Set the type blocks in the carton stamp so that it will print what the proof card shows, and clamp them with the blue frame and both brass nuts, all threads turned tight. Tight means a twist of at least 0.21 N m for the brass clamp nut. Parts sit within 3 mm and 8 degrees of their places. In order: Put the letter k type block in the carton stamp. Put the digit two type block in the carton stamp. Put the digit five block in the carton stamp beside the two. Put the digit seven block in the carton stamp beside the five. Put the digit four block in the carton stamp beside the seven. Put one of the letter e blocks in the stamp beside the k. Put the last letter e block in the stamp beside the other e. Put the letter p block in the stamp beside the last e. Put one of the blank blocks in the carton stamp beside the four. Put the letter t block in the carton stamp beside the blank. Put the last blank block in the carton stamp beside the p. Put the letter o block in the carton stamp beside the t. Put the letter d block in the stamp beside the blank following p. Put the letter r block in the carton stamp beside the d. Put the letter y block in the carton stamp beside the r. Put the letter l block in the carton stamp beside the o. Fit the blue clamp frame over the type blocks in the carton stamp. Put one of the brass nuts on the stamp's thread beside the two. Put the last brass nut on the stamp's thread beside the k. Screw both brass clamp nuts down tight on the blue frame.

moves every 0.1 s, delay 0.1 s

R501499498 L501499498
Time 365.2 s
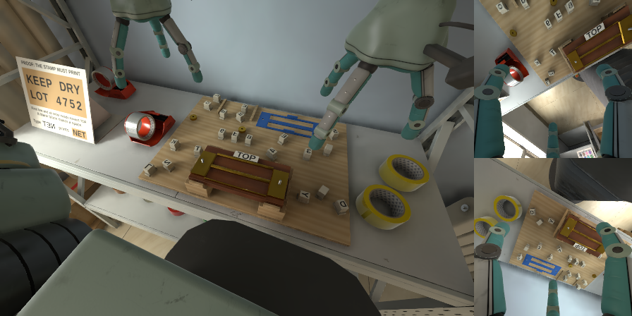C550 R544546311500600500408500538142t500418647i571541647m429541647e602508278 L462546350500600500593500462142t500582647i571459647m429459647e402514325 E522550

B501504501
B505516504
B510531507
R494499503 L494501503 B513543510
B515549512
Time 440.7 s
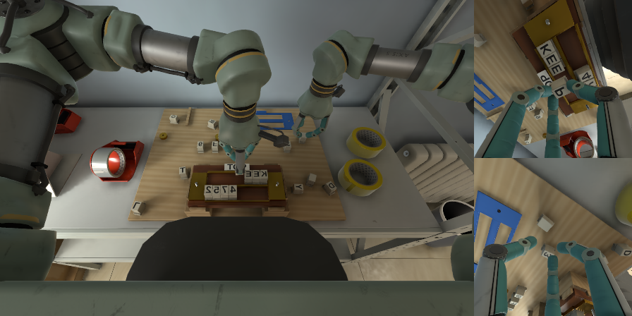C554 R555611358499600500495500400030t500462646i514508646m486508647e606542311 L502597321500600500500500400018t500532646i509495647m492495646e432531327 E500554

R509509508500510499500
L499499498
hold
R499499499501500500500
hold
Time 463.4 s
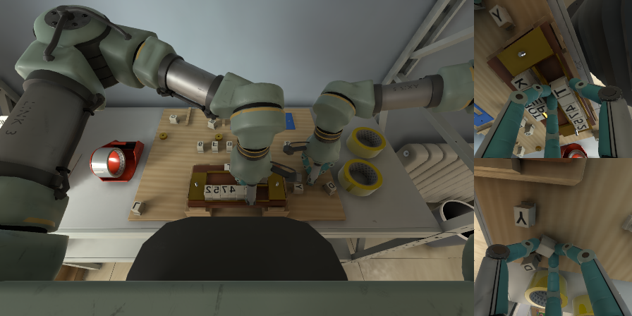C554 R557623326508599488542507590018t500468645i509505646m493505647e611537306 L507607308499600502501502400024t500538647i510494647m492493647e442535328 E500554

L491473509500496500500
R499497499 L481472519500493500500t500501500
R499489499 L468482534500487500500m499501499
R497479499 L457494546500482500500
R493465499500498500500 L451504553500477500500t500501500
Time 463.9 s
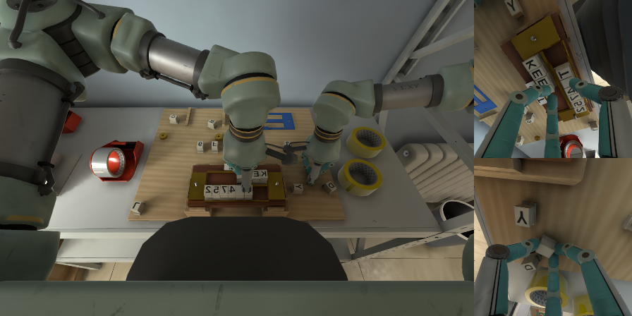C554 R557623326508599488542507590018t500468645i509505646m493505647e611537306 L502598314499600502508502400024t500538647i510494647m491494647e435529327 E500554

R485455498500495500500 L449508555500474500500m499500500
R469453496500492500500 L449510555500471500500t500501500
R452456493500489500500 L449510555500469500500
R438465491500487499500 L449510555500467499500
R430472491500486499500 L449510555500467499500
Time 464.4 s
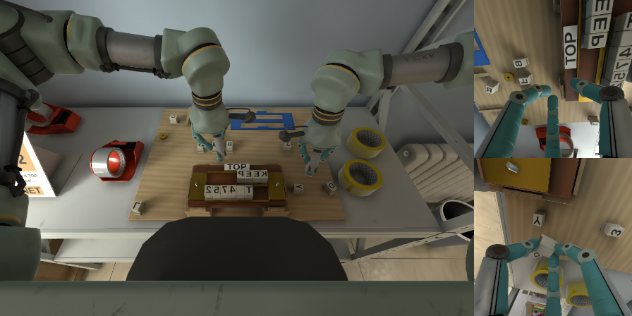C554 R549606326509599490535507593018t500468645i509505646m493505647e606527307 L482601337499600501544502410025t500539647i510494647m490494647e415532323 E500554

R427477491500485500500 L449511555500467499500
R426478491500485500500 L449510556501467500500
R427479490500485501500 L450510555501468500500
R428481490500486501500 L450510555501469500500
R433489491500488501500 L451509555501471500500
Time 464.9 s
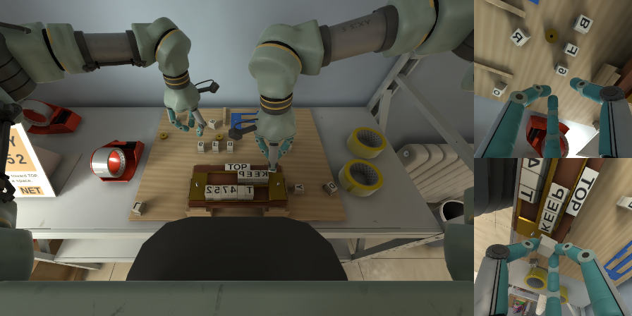C554 R520596323512599492515506599018t500468645i509505646m493505647e580519318 L462606361499600500581500441025t500539647i510494647m490494647e406537319 E500554

R442499492500490500500 L451510554501474500500
R459511494 L455510550501478500500
R476517496500496501500 L460511545501483500500
R491514497 L471512534501488500500
R499507498500499501500 L481512523
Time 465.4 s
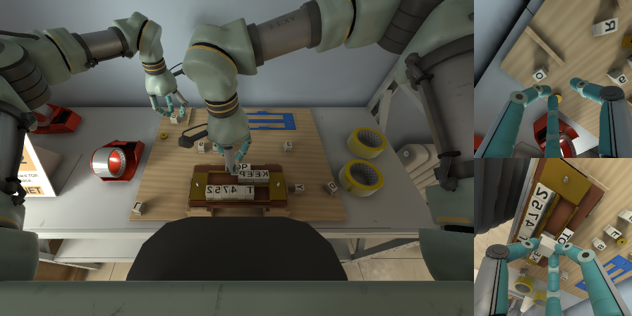C554 R498597320513599493502507600018t500468645i509505646m493505647e559519323 L442611383501600499597499474025t500539647i510494647m490494647e409542321 E500554

R502502498 L491509512501497501500
hold
hold
hold
hold
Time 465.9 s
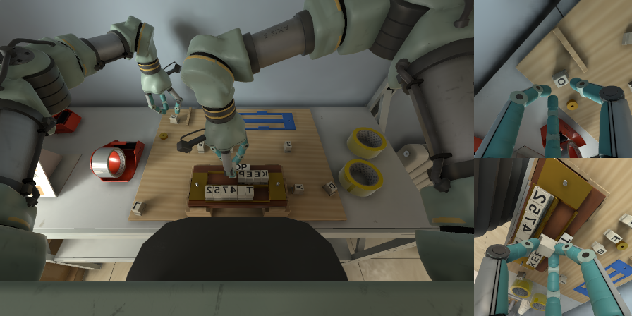C554 R497599320512599493501507600018t500468645i509505646m493505647e557521323 L437615390500600500598500480025t500539647i510494647m490494647e413546323 E500554

hold
hold
hold
R503499499 L503498498
L504498497
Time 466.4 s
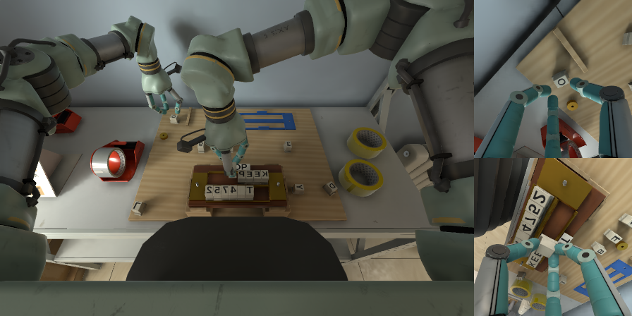C554 R497599320512599493501507600018t500468645i509505646m493505647e557521323 L437615390500600500598500480025t500539647i510494647m490494647e413546323 E500554

R503499499
hold
hold
hold
R501505498500501499500 L500505499
R501512497501502499500 L499512499
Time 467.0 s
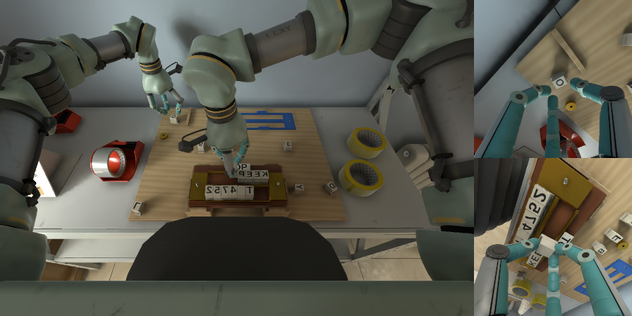C554 R498599320512599493501507600018t500468645i509505646m493505647e558521323 L438615390500600500598500480025t500539647i510494647m490494647e413546323 E500554

R501518497 L500519498
R501518498 L501520498
R501515498 L502514498
R502511498
R502507498
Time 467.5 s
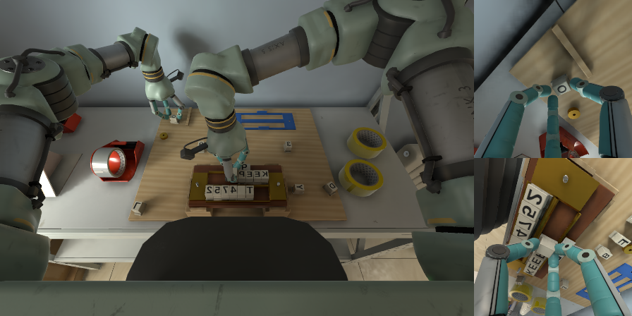C554 R498605320513599493503506600018t500468645i509505646m493505647e557525325 L438622390500600500598500480025t500539647i510494647m490494647e414550324 E500554

R502504499
hold
hold
hold
hold
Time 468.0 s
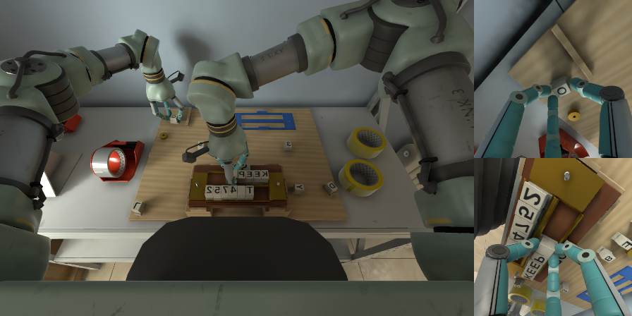C554 R498608320513599494503506600018t500468645i509505646m493505646e557526325 L438622390500600500598500480025t500539647i510494647m490494647e414550324 E500554

hold
Rt500493500i508505500m492505500 L501498498
Rt500490500
Rt500488499i508505499m492504499
R501499498t500495500i504502500m495503500
Rt500500501i500499500m500500501
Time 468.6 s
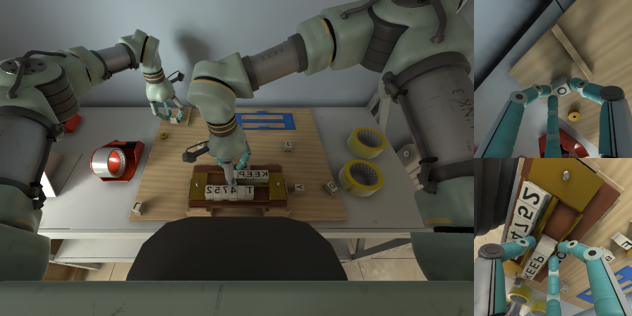C554 R498608320513599494503506600034t500460644i516509646m486509646e557527325 L438622390500600500598500480025t500539647i510494647m490494647e414550324 E500554

Rt500506502i498498501m502499501
Rt500505502i497498501
Rm502498500
Rt500502501
Rm500499500
hold
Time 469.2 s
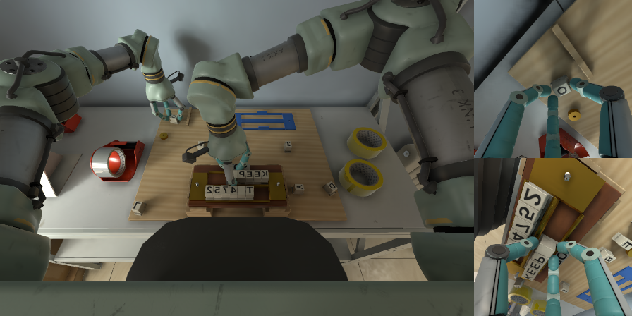C554 R498608320513599494503506600028t500466647i514508647m487508647e557527325 L438622390500600500598500480025t500539647i510494647m490494647e414550324 E500554

hold
hold
Lt500493500i498501500m501501500
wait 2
Lt500496500
Lt500494499i499502499m502501499
Lt500492499
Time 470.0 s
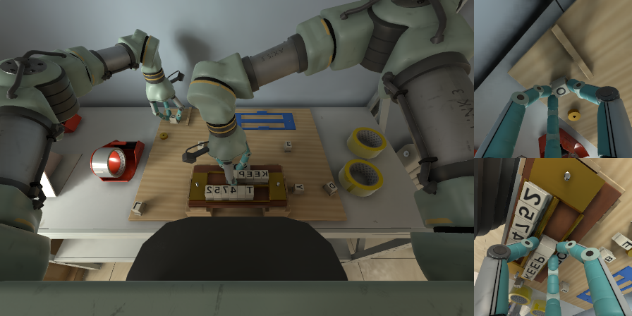C554 R498608320513599494503506600027t500466647i514507647m487508647e557527325 L438622390500600500598500480021t500534647i509494647m491494647e414550324 E500554

Lt500491498i499503498m503503499
Lt500491497i499504498m503504499
Li498506498m503506499
Lt500493496i498507498m502507498
hold
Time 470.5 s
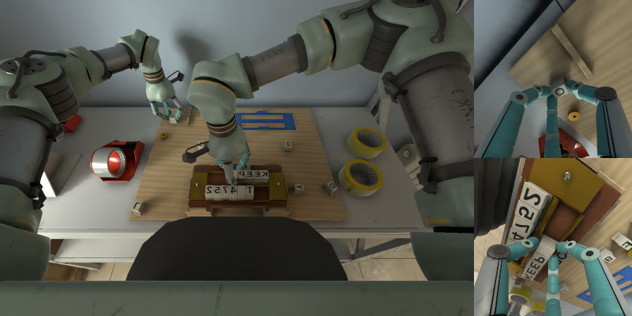C554 R498608320513599494503506600027t500466647i514507647m487508647e557527325 L438622390500600500598500480019t500531647i509494647m492494647e414550324 E500554

hold
hold
hold
hold
R501490499 L501489498
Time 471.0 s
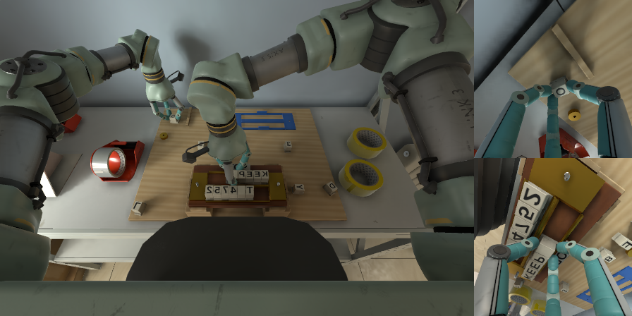C554 R498608320513599494503506600027t500466647i514507647m487508647e557527325 L437622390500600500598500480019t500532646i509495647m492495647e414550324 E500554

R503479499 L502480496
R511467499500498499500 L509470489500496500500
R523463498500495499500 L519467478500491500500
R543475498500492498500 L531469464500484500500
R560492498500488497500 L541475452500479500500
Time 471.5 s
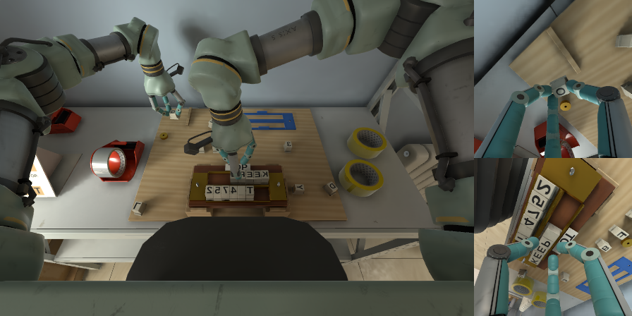C554 R502598320514599494500506600027t500466647i514507647m487508647e560520323 L441614386500600500599500486019t500532646i509495647m492495647e412545322 E500554

R572509498500485496500 L547481445500474500500
R576517498500483496500 L549484443500470500500
R576520498500482496500 L549485443499467499500
R575521497501482496500 L549486443499464499500
R574521497501482496500 L549486443499463499500
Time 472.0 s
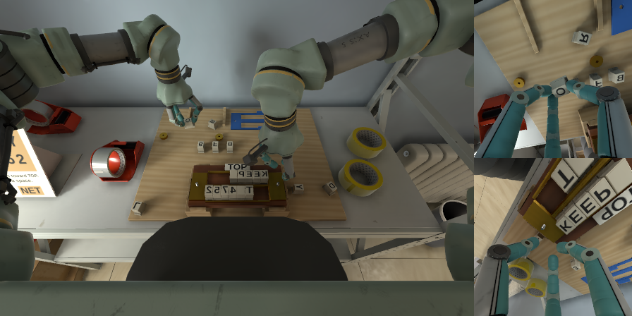C554 R531602320520598498478506597027t500466647i514507647m487508647e582517317 L459606364500600501597500525019t500532646i509495647m492495647e405539319 E500554

R573521497501483496500 L549486443499461500500
R569520497501486496500 L549486443499461500500
R562520497501489497500 L548486443499460500500
R547520498501492498500 L548486443500461500500e530508513
R532518498 L548486443500462500500e536510514
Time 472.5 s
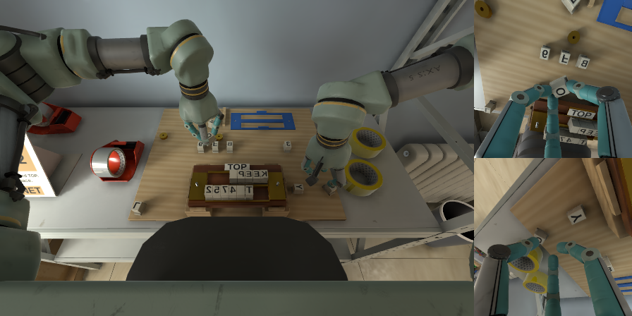C554 R560611319524597504458507591027t500466647i514507647m487508647e605520306 L479601341500600500569500572019t500532646i509495647m492495647e410539322 E500554

R517512499 L548486443500463500500
R507505499500499499500 L547487443499465499500
R501500499 L547486443499467499500
L546487444499470499500
L544492447499475500500
